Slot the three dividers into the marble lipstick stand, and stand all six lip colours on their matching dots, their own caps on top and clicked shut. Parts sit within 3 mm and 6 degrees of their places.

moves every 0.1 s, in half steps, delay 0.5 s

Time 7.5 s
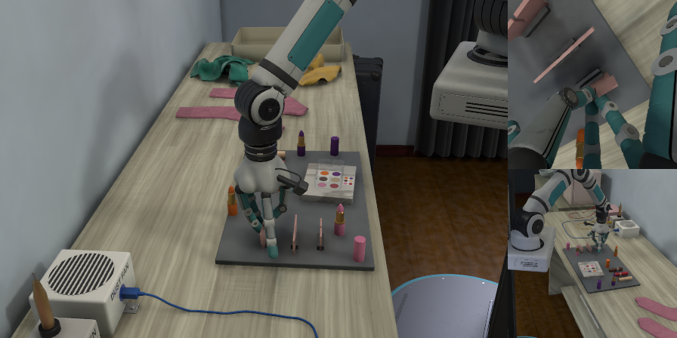C529 R498655467500600500402500517002t500492648i610465632m506507651r493507650l390465632e566523502

R533456542497464500500
R543468555497454500500i495502503m490486489l505502503
R549482560496446502500
R552490563496442502500
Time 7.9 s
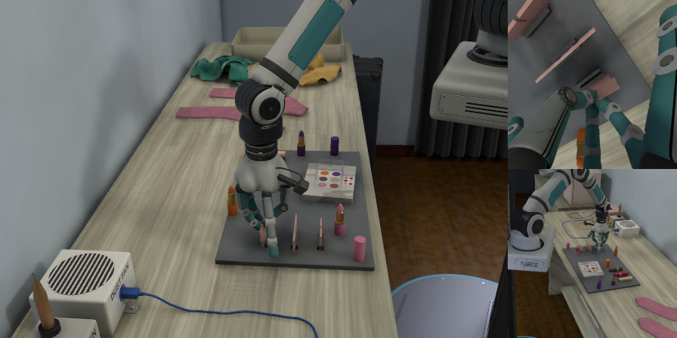C529 R499654468500600500401500517001t500495645i603466637m506508647r494508647l397466637e566522503

R552492563497442503500t500512492i497501502m489486489l503501502
R551492564497442503500
R552490563497442503500
R552490563497442503500
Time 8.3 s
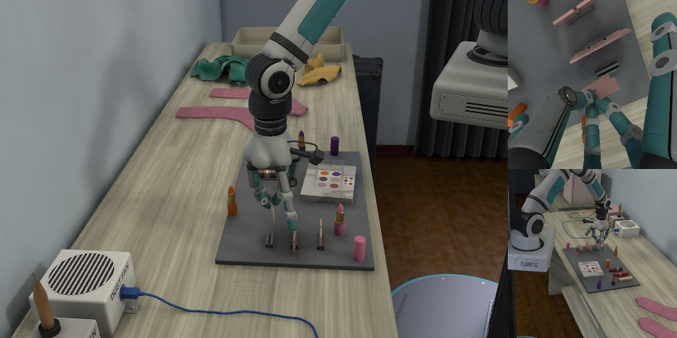C529 R504645475500600498400500493001t500495645i597468641m506508647r494508647l403468641e572512508

R552490563499442504500i500500499r509488491l500500499
R551492564499442504500
R551492564499442504500
R551492561498444506500i497501501m489486488l503501501
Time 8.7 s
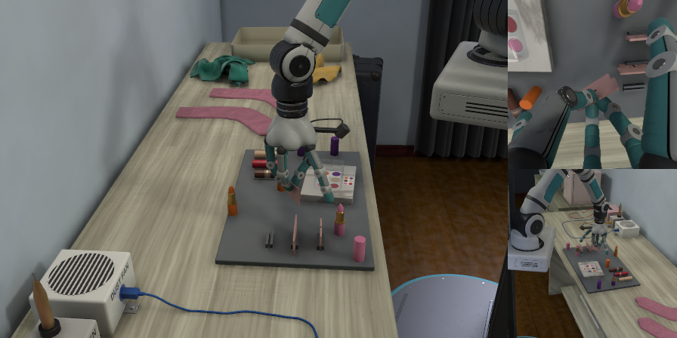C529 R515644489499600495412497452001t500495645i594470644m506508647r494508647l407470644e578504516

R549492557498448506500
R536500545499460504500
R521508528499474502500
R511508512500488500500
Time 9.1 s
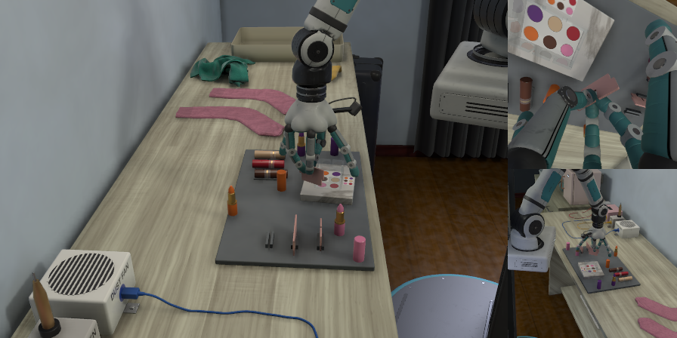C529 R525642502498600493440493420001t500495645i592470644m506508647r494508647l408470644e585497523

hold
hold
hold
R502500501
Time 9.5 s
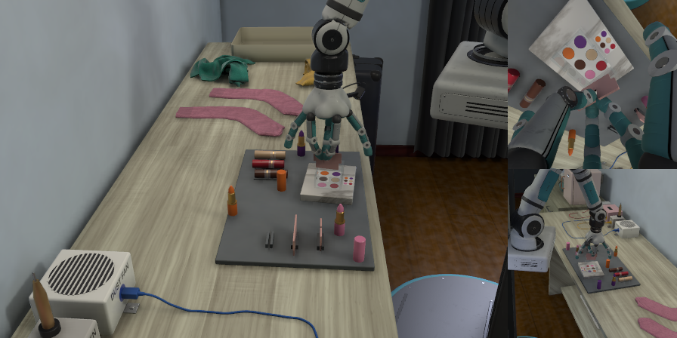C529 R534641514497599490473490404001t500495645i590471645m506508647r494508647l410471645e590493529

R500504500502498501500m488486488
R500508500
R503510500
R502508501
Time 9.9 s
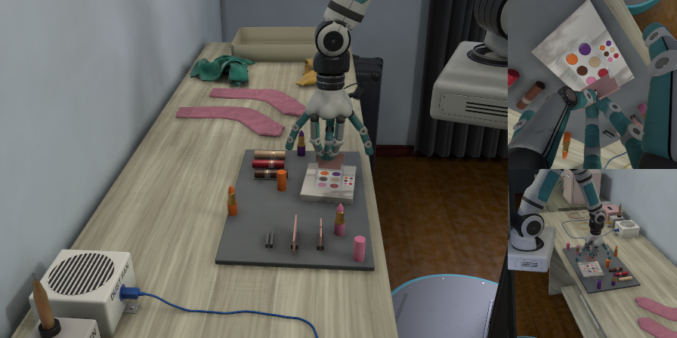C529 R535642515498599490478490403001t500495645i590471645m506508647r494508647l410471645e590493530

R502508501
R502508501
R503510500
R503508500
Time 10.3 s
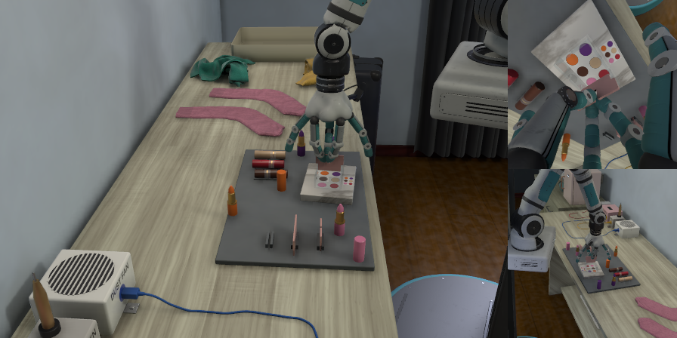C529 R535644515498600491479490403001t500495645i590471645m505508647r494508647l410471645e589494530

R502508501m487485487r509489492
R502508501
R502510501
R503508500
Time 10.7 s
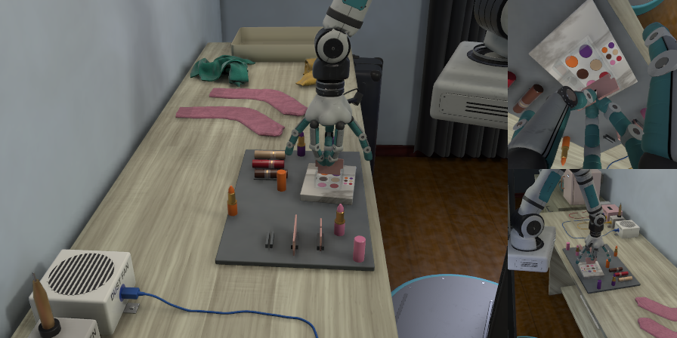C529 R535646515498600491479490403001t500495645i590471645m505508647r494508647l410471645e587495529

R503508500
R502508501
R502508501
R503506503
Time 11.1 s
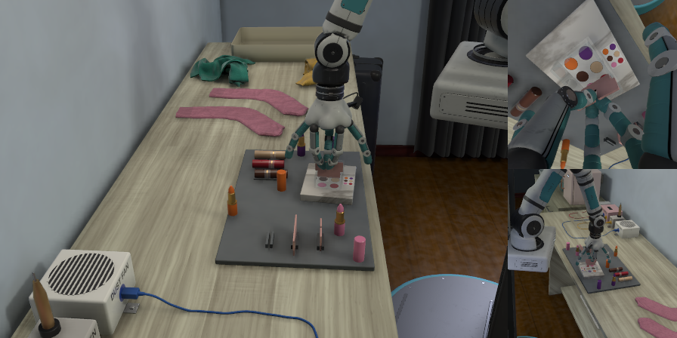C529 R535648515498600491479490403001t500495645i590471645m505508647r494508647l410471645e585496529

hold
hold
R503498500
hold
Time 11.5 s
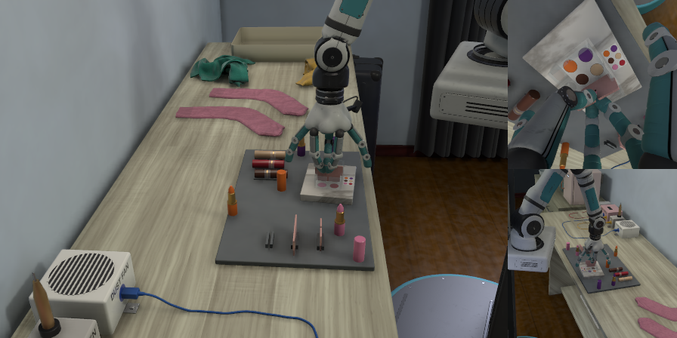C529 R535651515498600491479490403001t500495645i590471645m505508647r494508647l410471645e583498529

Rt500506497m493492494r505494497
R502500501t500501500m500499500r501500500
Rt500499500m500501500r500500499
Rm500500499r500500499
Rt500499499m500500499r500500499
Rt500499499m500501499r499501499
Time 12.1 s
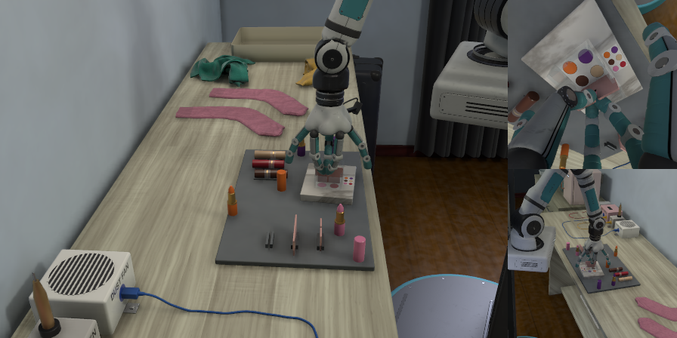C529 R535651515498600491479490403001t500495645i590471645m505508647r494508647l410471645e582498529

Rt500495500i502499499m502503500r498503500l498499499
Rt500493500i511496494r499502499l489496494
Rt500495501i516495491m501501500l484495491
Ri515495490l485495490
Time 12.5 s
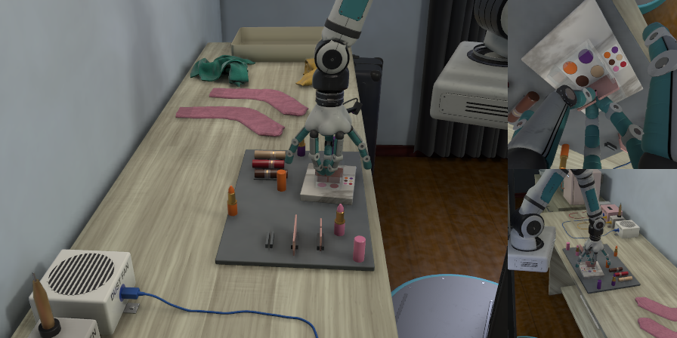C529 R535651515498600491479490403005t500493646i590471645m506510648r493510648l410471645e582498529

R501484496500504500500i512496491l488496491
R502466488500510500500i508497493l492497493
R497462469501526498500i506498495l494498495
R493472445504546495500t500499500m501500499
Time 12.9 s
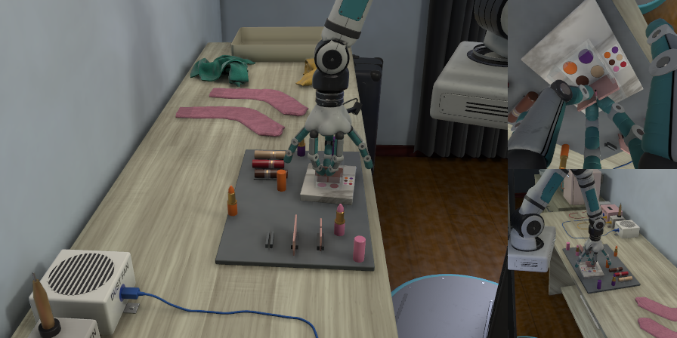C529 R535652515498600491479490403012t500487645i596469642m508512647r491512647l404469642e582498529

R488486429502558494500t500498500m501501499r499501500
R488494426502562494500
R488496429501562496500
R488496429503562497500
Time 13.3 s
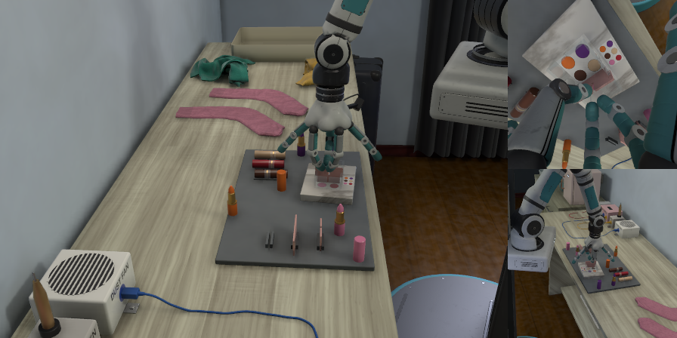C529 R535647514497600491473490404013t500486646i610464631m508512647r491512647l390464631e585496528

R487496427503562497500
R488498426503562497500
R488496426503562497500
R488496429501562498500
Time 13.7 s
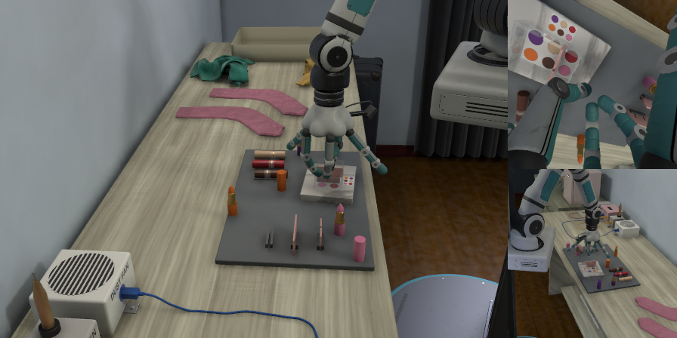C529 R533645501498600494441494420015t500484646i613463629m509512646r491512646l387463629e587496522

R488498429501562498500
R490504430501560498500
R491512444503546500500
R495522468500528500500
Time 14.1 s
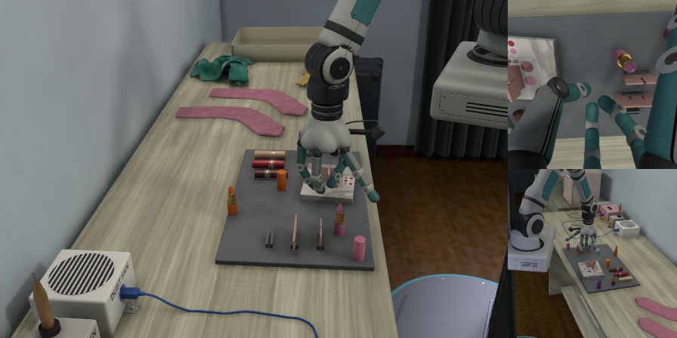C529 R529644483499600498409498459016t500484646i613463629m509513646r490513647l387463629e585500513

R500520487500514500500
R501508498
hold
R502498501499500502500
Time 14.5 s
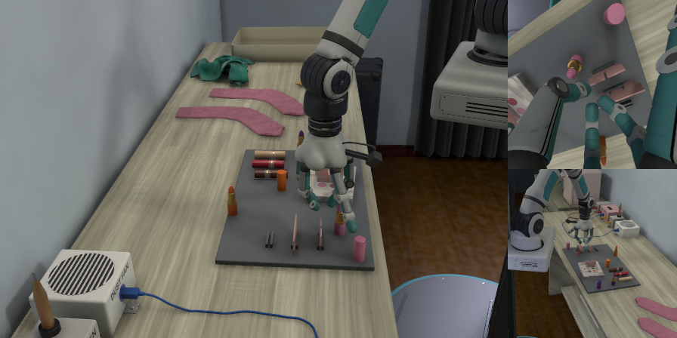C529 R527645467500600500400500502016t500484646i613463629m509513646r490513647l387463629e583504505

hold
hold
R500508503
R500522503498500499500r501500500
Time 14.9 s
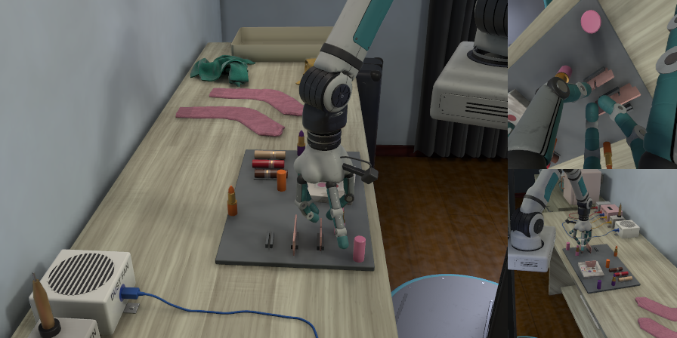C529 R527648465500600501401500511016t500484646i613463629m509513646r490513647l387463629e581508501

R500528503t500504500m498497500r503497500
R502528501r503496500
R502518501499500502500t500504500m497496500r503496500
Rt500504500m497496500r503495500
